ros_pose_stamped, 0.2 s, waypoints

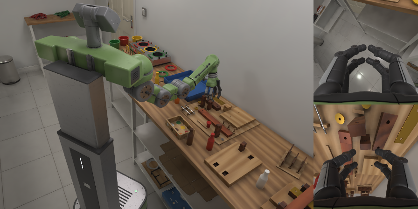R 621 -453 117, -9 -24 -97, 94 -35 0, 44, tips 18 -30 146, 18 30 147, -18 30 146, -18 -30 146. L 460 419 183, 62 35 -70, 12 -93 -35, 2, tips 18 12 143, 18 -6 145, -18 -8 144, -18 8 144. Base. Camera -671 -682 961, 72 37 -59, 48 -88 4
right_pose: {position: {x: 0.6214, y: -0.4527, z: 0.1173}, orientation: {x: 0.815, y: 0.565, z: -0.107, w: 0.072}}
right_gripper: {position: 0.0439}
right_thumb: {thumb_x: 0.0184, thumb_y: -0.0301, thumb_z: 0.1463}
right_index: {index_x: 0.0184, index_y: 0.0298, index_z: 0.1465}
right_middle: {middle_x: -0.0184, middle_y: 0.0300, middle_z: 0.1464}
right_ring: {ring_x: -0.0184, ring_y: -0.0299, ring_z: 0.1464}
left_pose: {position: {x: 0.4599, y: 0.4185, z: 0.1833}, orientation: {x: -0.923, y: 0.003, z: -0.334, w: 0.190}}
left_gripper: {position: 0.0023}
left_thumb: {thumb_x: 0.0184, thumb_y: 0.0120, thumb_z: 0.1434}
left_index: {index_x: 0.0184, index_y: -0.0063, index_z: 0.1450}
left_middle: {middle_x: -0.0184, middle_y: -0.0082, middle_z: 0.1439}
left_ring: {ring_x: -0.0184, ring_y: 0.0081, ring_z: 0.1436}
base: {forward: 0.0000, left: 0.0000, turn_left: 0.000}

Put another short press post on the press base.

right_pose: {position: {x: 0.6215, y: -0.4527, z: 0.1173}, orientation: {x: 0.815, y: 0.565, z: -0.107, w: 0.072}}
right_gripper: {position: 0.0436}
right_thumb: {thumb_x: 0.0184, thumb_y: -0.0302, thumb_z: 0.1463}
right_index: {index_x: 0.0184, index_y: 0.0299, index_z: 0.1465}
right_middle: {middle_x: -0.0184, middle_y: 0.0303, middle_z: 0.1463}
right_ring: {ring_x: -0.0184, ring_y: -0.0304, ring_z: 0.1463}
left_pose: {position: {x: 0.4598, y: 0.4184, z: 0.1834}, orientation: {x: -0.923, y: 0.003, z: -0.334, w: 0.190}}
left_gripper: {position: 0.0000}
left_thumb: {thumb_x: 0.0184, thumb_y: -0.0021, thumb_z: 0.1358}
left_index: {index_x: 0.0184, index_y: 0.0128, index_z: 0.1318}
left_middle: {middle_x: -0.0184, middle_y: 0.0104, middle_z: 0.1313}
left_ring: {ring_x: -0.0184, ring_y: -0.0105, ring_z: 0.1316}
